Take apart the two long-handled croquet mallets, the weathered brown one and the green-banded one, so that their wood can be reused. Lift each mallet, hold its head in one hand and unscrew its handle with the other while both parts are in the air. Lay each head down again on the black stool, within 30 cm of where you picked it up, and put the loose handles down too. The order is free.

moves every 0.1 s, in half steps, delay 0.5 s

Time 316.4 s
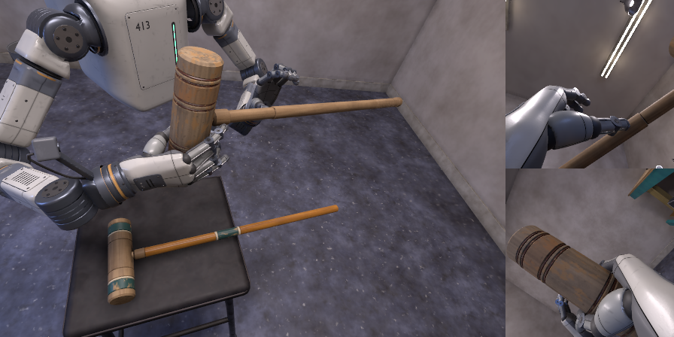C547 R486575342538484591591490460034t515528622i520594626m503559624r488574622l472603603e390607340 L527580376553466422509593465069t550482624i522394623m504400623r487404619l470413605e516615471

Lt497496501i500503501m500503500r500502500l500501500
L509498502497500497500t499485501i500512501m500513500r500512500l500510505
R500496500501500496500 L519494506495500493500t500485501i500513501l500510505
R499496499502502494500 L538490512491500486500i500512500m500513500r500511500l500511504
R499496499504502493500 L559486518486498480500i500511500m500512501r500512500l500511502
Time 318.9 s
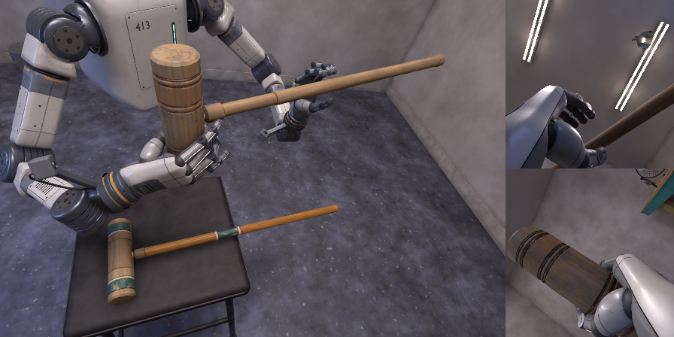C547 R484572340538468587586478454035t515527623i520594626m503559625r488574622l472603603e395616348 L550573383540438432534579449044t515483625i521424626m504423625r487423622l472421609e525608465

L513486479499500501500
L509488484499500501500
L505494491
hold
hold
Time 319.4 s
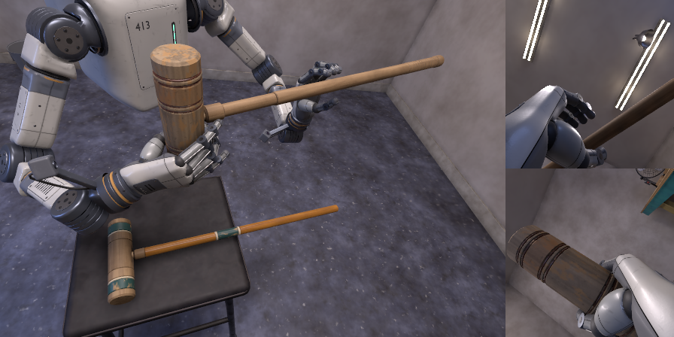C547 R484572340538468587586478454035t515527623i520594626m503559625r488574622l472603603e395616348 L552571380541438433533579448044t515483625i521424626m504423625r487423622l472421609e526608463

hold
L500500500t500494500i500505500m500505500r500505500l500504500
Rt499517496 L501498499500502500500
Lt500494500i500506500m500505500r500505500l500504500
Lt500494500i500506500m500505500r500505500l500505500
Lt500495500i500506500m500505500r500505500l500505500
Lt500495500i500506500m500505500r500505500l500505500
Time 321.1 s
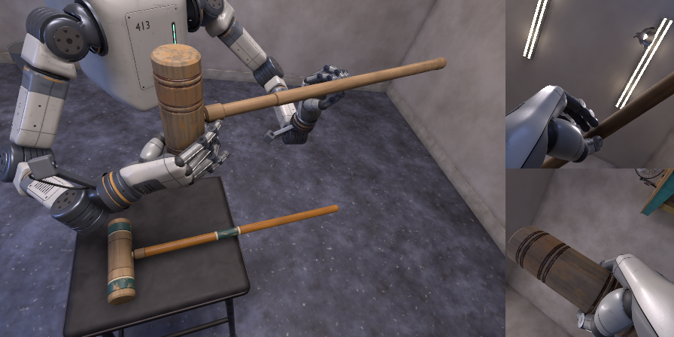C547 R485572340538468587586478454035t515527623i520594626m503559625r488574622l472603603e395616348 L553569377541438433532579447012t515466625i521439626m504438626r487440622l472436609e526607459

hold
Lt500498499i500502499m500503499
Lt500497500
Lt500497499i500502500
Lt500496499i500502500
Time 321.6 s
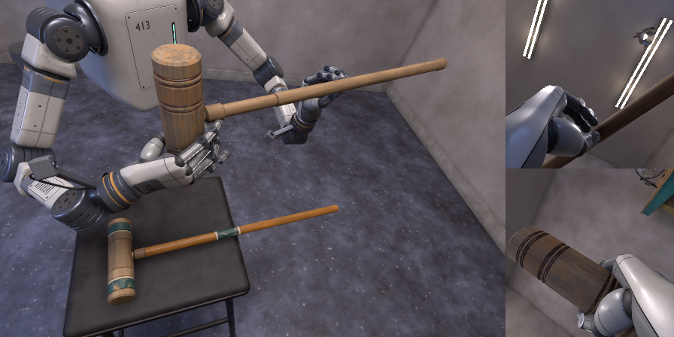C547 R484572340538468587586478454035t515527623i520594626m503559625r488574622l472603603e395616348 L553569377541438433532579447004t515458624i521438625m504440626r487445622l472442609e526607459

Lm500502500r500501500l500501500
Lt500498499m500501500r500500499
Lt500506501i500498500m500496501r500495500l499495500
Lt499519503i500491501m500489501r500489500l501492500
Lt499524503i500488501m500490500r500485500l500490500
R500498500 Lt500520502m500491500l499488500
Lm500491500r500493500l500491500
Lm500495501
hold
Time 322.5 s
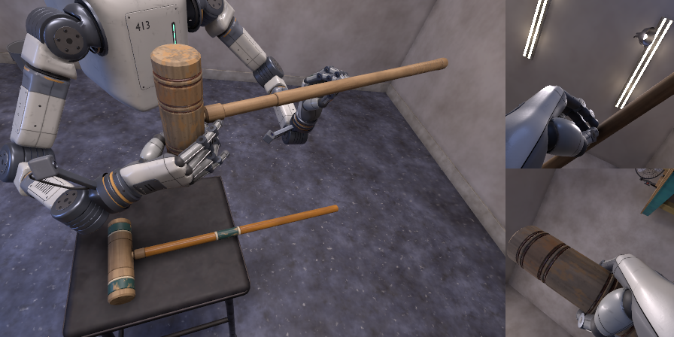C547 R484572340538468587586478454035t515527623i520594626m503559625r488574622l472603603e395616348 L553569377541438433532579447000t516455622i521440624m504441625r487442622l472440609e526608459

Lm500501500
hold
R499498501500502497500
hold
hold
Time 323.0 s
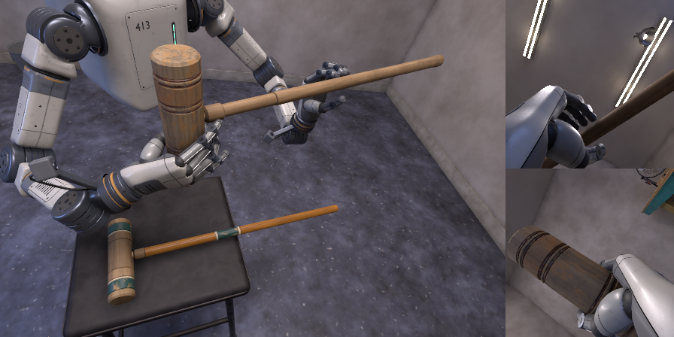C547 R484572340537468587586478455035t515527623i520594626m503559625r488574622l472603603e395616348 L553569377541438433532579447034t515478625i521429626m504428625r487428622l473426610e526607459

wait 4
L501496499
L503492497
L502488494
L502488494
L502488494
L503492497
L501496499
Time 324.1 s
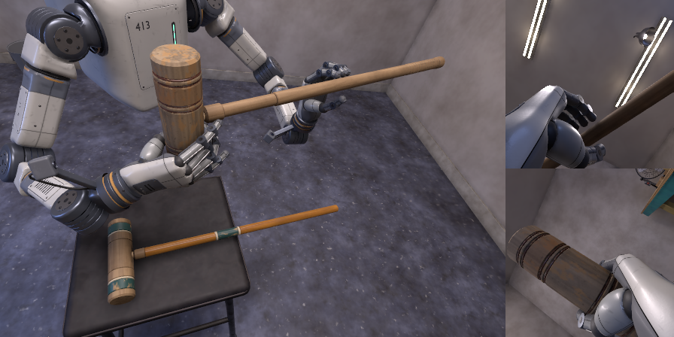C547 R484572340538468587586478454035t515527623i520594626m503559625r488574622l472603603e395616348 L554568376541438433532579447034t515478625i521429626m504429625r487428622l473426610e527607458

hold
Rm502489495
hold
Lt500493500i500505500m500505500r500505500l500504500
hold
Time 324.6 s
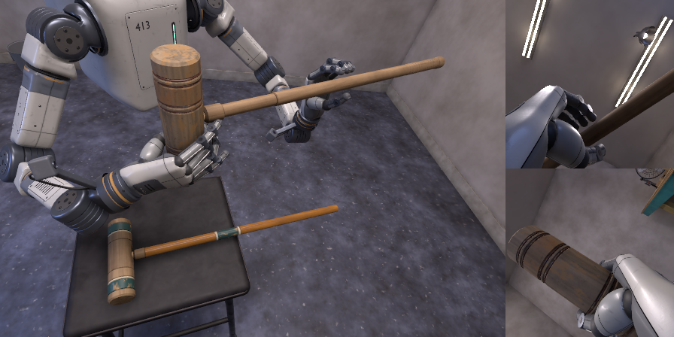C547 R484572340538468587586478454035t515527623i520594626m503559625r488574622l472603603e395616348 L554566375541438433532579447034t515478625i521429626m504429625r487428622l473426610e527607457

Lt500494500i500506500m500505500r500505500l500504500
Lt500494500i500506500m500505500r500505500l500505500
Lt500499500i500501500m500505500r500505500l500505500
Lt500496499i500502499m500501500r500506500l500507500
Lt500492497i499504498m500500499
Lt501487496i499506498m500501498r500502499
Lt501486496m500502499r500502499
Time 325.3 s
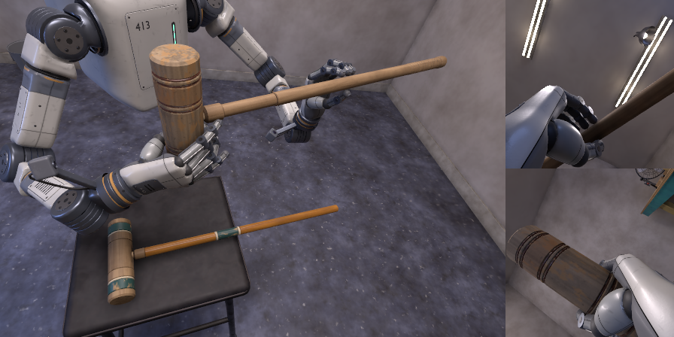C547 R484572340538468587586478454035t515527623i520594626m504559624r488574622l472603603e395616348 L554566375541438433532579447024t515473625i521433626m504433625r487433622l472431610e527607457

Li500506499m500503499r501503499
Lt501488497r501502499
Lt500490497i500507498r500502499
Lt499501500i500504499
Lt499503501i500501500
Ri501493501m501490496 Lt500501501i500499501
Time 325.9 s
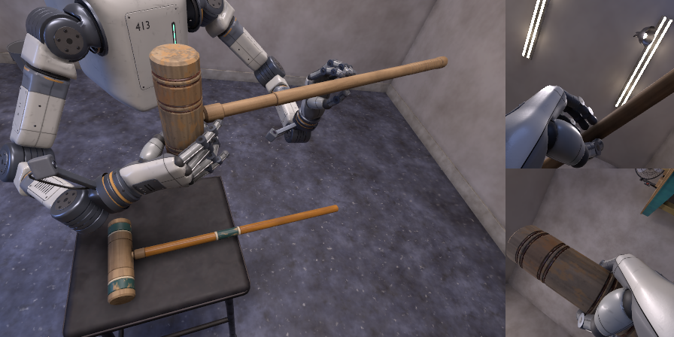C547 R484572340538468587586478454035t515527623i520594626m504559624r488574622l472603603e395616348 L554566375541438433532579447021t515471624i521435625m504434625r487437622l472438610e527607457

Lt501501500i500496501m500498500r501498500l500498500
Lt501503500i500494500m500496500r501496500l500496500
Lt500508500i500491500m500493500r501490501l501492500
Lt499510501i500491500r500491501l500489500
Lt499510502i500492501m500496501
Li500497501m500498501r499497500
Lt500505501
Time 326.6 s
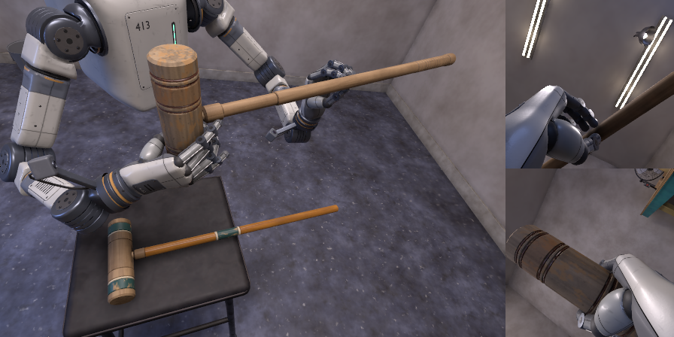C547 R484572340539467586585478453035t515527623i521595626m504559624r488574622l472603603e395616349 L554566375541438433532579447010t516463623i521439625m504437624r487439621l472438610e527607457

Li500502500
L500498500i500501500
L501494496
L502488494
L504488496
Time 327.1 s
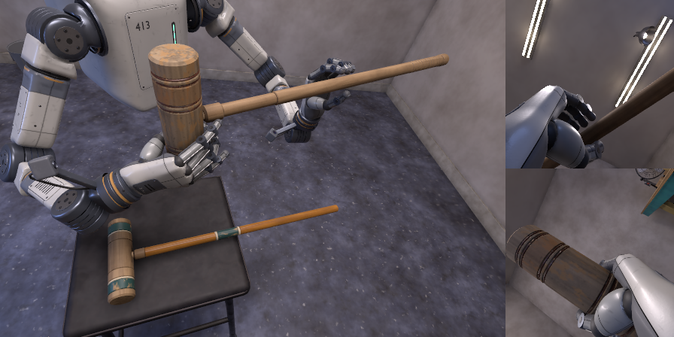C547 R484572340538468587586478454035t515527623i520594626m504559624r488574622l472603603e395616348 L555566375541438433532579447031t515475624i521427625m504429625r488429622l472426610e527607457

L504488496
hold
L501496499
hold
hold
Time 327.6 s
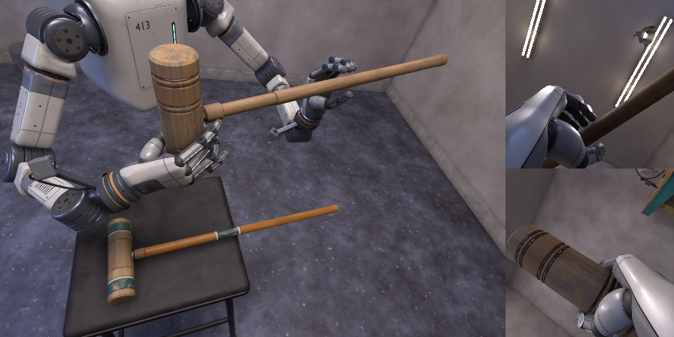C547 R484572340538468587586478454035t515527623i520594626m504559624r488574622l472603603e395616348 L555564374541438433532579447033t515477624i521429626m504429625r487428622l472426610e528606457

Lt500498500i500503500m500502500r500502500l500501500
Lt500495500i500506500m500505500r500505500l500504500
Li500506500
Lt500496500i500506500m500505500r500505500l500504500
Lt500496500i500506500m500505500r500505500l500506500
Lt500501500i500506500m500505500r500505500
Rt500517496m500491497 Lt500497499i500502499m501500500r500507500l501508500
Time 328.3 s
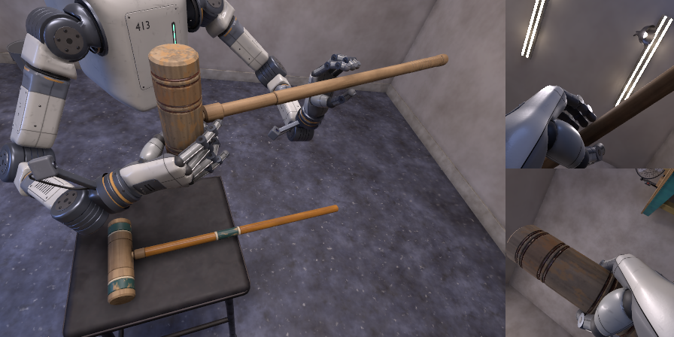C547 R484572340538468587586478454035t515527623i520594626m504559624r488574622l472603603e395616348 L556563373541438433532579447031t515477624i521430626m504430625r487429622l472426610e528606456

Lt501492498i500503498m500500499r500501500
Lt501485497i500503498m500501499r500501500
Lt501485497i500505499r501502499
Lt501487497l500502499
Lm500503499
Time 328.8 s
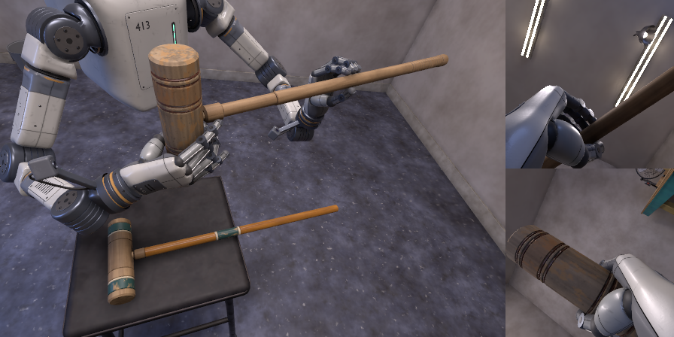C547 R484572340538468587586478454035t515527623i520594626m504559624r488574622l472603603e395616348 L555563373541438433532579447023t515475625i521438626m504437626r487437622l472434610e528606456

hold
Lt501488497l500501500
Ll500500501
Lt501489497m500502499l501500500
Lt500495499i500502499m500501500r500501500l500500499
Lt500501500i500499500m500499500r500499500l500500499
Lt500502500i500497500m500497500r500497500l500498500
Lt500504500i500495500m500495500r500495500l500496500
Lt500506500i500491500m500494500r500492500l499488500
Lt500504500i500493500m500495500l500490500
R500496500501500499500 Lt500501500i500496500r500497499l500492500
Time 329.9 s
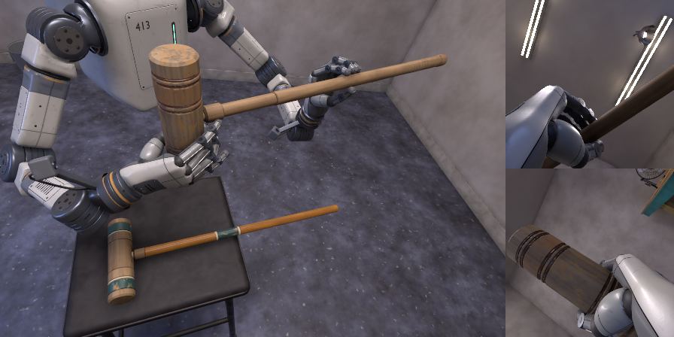C547 R484572340538468587586477454035t515527623i520594626m503559624r488574622l472603603e395616348 L556563373541438433532579447022t515474625i521437626m504436625r488436622l473439609e528606456

hold
hold
Rt498517495 Lt500499500
L499502501
L497506503
L497506503
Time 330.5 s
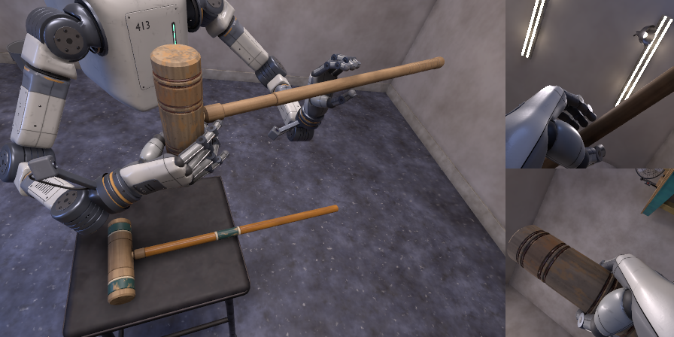C547 R484572340538468587586478454035t515527623i520594626m503559624r488574622l472603603e395616348 L555563373541438433532579447035t515479625i521428626m504429625r488428622l473428609e528606456

Rt498515497m502490496
hold
hold
hold
Rt499517495 Lt500494500i500506500m500505500r500505500l500505500
hold
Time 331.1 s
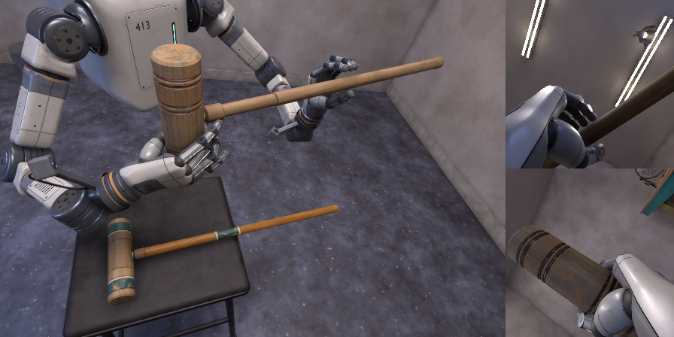C547 R484572340538468587586478454034t515528622i520594626m503559624r488574622l472603603e395616348 L555564374541438433532579447034t515478625i521428626m504429625r488428621l473426609e528606456

Li500506500m500505500r500505500l500505500
Lt500495500i500506500m500505500r500505500l500505500
Lt500500499i500501500m500505500r500505500l500505500
Lt500497499i500502499m501500500r500506500l500506500
Lt501492498i500503499r500501500
Lt501486497i499506498m500500499r500501500
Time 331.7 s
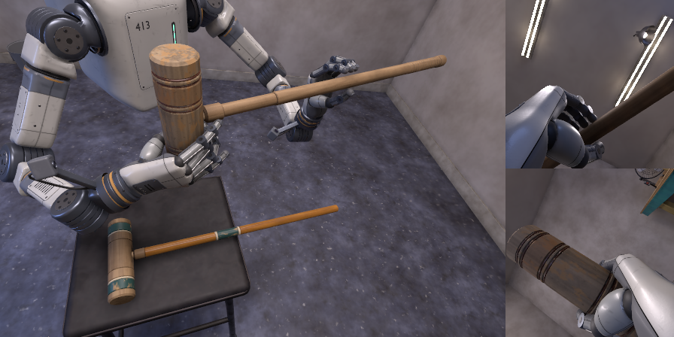C547 R484572340538468587586478454034t515528622i520594626m504559624r488574622l472603603e395616348 L555564374541438433532579447026t515474625i521433626m504432625r488432621l473430609e528606456

Lt501485497m500502499r500502499
Lt501487497i500507498m500503499
hold
hold
L499500501504500504500t501485496i499508498m500503499
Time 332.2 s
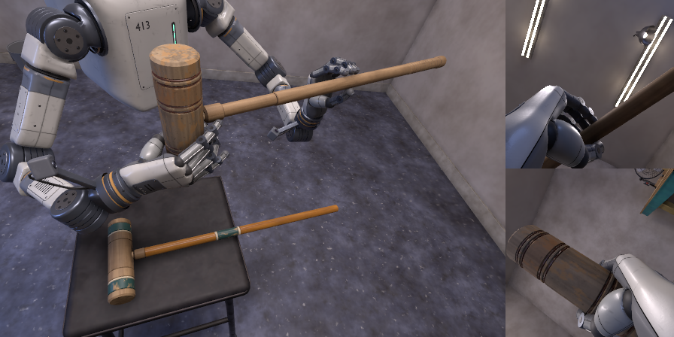C547 R484572340538468587586478454034t515528622i520594626m504559624r488574622l472603603e395616348 L555564374541438433532579447023t515473624i521436625m504434625r487435622l473438609e528606456

L500500503510500506500t502475492i499513496m500506498r501504498
L499498504518502510500t503469488i499517494m500507497r501505498
L499496504525502514500
L499494504529500518500t503469487i499517494m500508497r500504499l500501500
Rt498515497i503493502m500489496 L499494504531500519500m500508498
R500498500 L499494504534502519500t503469488
L500494503534502519500
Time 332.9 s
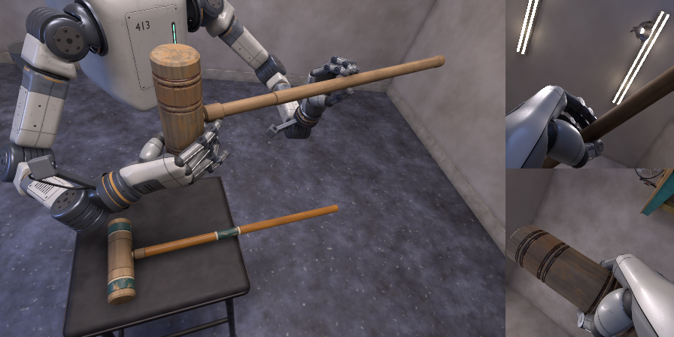C547 R484572340538468587586478454034t516528622i520594626m504559624r488574622l472603603e395616348 L555564374543443430530582452021t515472624i521436625m504435625r487435622l473438609e528606459

Rt499518496i503493501m501491496 L500494503531502519500
L500492503531502519500
L500492503531502519500
L499492501532502521500
L500494500532502521500
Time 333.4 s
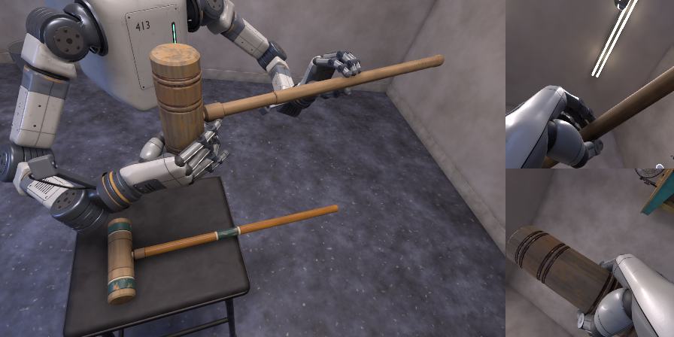C547 R484572340538468587586478454035t515526623i520594627m503558624r488574622l472603603e395616348 L555564374549474417514596478019t515471624i521437625m504436625r487435622l473439609e529601473

L500492500531502519500
L500492500531502519500
L500494500532502521500
L500494500532502521500
L501494499532502521500
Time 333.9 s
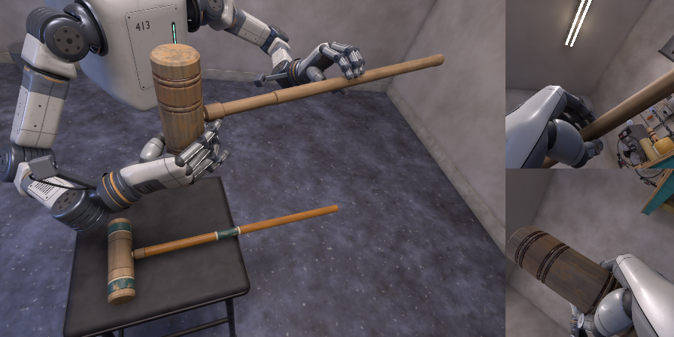C547 R484572340538467587586478454035t515527623i520594627m503559624r488574622l472603603e395616348 L555563374551508414497600508019t515471624i521437625m504436625r487435622l473438609e530592484

L501496499531502522500
L501496499533502524500
L501496499534502522500
L501494499532502521500
L500494497532502521500
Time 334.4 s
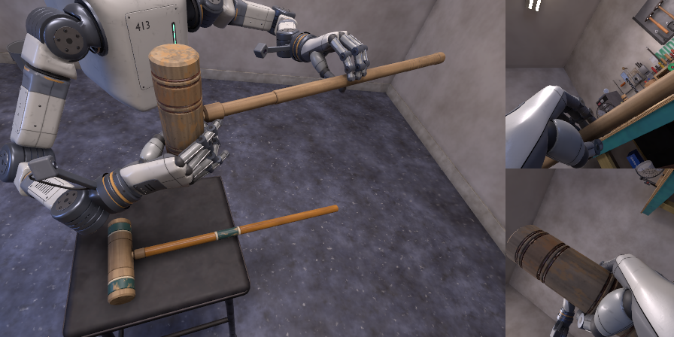C547 R484572340538467587586478454034t515527623i520593627m503559624r488574622l472603603e395616348 L555563374546541422481591537019t515471624i521437625m504436625r487435622l473438609e533577488

L501494496532502521500
L501496496532502521500
L501496496531500522500
L501496496531500522500
L501496496532502521500
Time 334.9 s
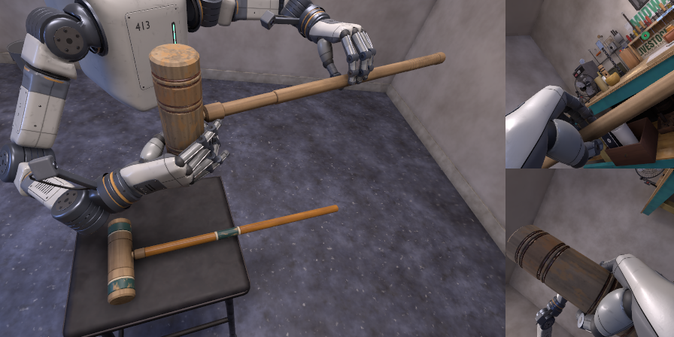C547 R484572340538467587586478454034t515527623i520593627m503559624r488574622l472603603e395616348 L556563374536571439466571562019t515471624i521437625m504436625r487435622l473438609e536567485

L501496496532502521500e510468447
L501498496532500521500
L504498496532500518500i499516495r501505499l499502500
L504498496532500518500
L502498494531500519500
